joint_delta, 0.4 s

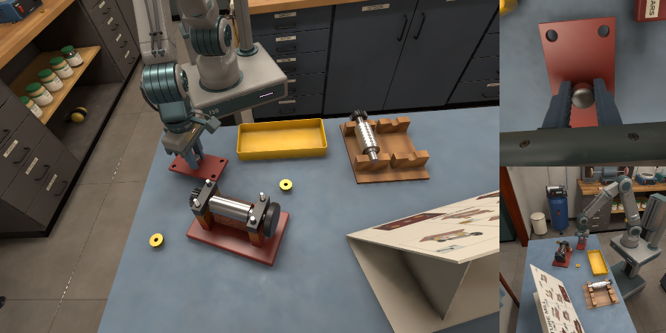R joints 33 20 14 116 -8 44 -65, 466 -163 46, 0 -1 -100, 76 -65 1, 23. Torso joints 459. Camera 947 -120 548, -62 11 -77, 32 94 -12

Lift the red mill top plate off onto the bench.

R497513496507494480504490
